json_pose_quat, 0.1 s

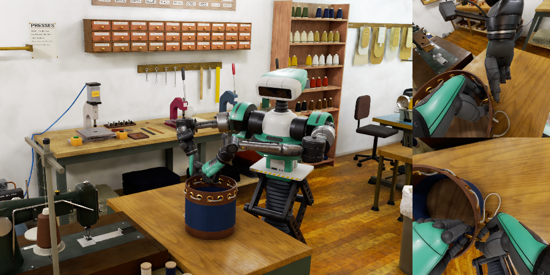R 442 -144 1033, -28 85 -45, 27 -38 -88, 0, tips 15 37 124, 16 55 126, 7 45 63, -11 42 56, -22 42 51. L 470 -118 1036, -40 -11 -91, -61 77 18, 5, tips 16 -32 125, 16 -61 125, 7 -44 71, -10 -41 62, -22 -39 57. Base. Camera 2010 835 1708, -81 -52 -25, -54 84 2
{"right": {"position": [0.442, -0.144, 1.033], "rotation": [0.521, -0.830, -0.193, 0.048], "gripper": 0.000, "thumb": [0.015, 0.037, 0.124], "index": [0.016, 0.055, 0.126], "middle": [0.007, 0.045, 0.063], "ring": [-0.011, 0.042, 0.056], "little": [-0.022, 0.042, 0.051]}, "left": {"position": [0.470, -0.118, 1.036], "rotation": [0.211, 0.336, -0.918, -0.018], "gripper": 0.005, "thumb": [0.016, -0.032, 0.125], "index": [0.016, -0.061, 0.125], "middle": [0.007, -0.044, 0.071], "ring": [-0.010, -0.041, 0.062], "little": [-0.022, -0.039, 0.057]}, "base": [0.000, 0.000, 0.000]}

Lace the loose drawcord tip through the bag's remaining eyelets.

{"right": {"position": [0.437, -0.150, 1.034], "thumb": [0.016, 0.049, 0.120], "index": [0.018, 0.043, 0.121], "ring": [-0.010, 0.042, 0.056], "little": [-0.021, 0.041, 0.051]}, "left": {"position": [0.472, -0.116, 1.039], "index": [0.015, -0.061, 0.125], "middle": [0.007, -0.044, 0.072], "ring": [-0.010, -0.041, 0.064], "little": [-0.022, -0.039, 0.059]}}
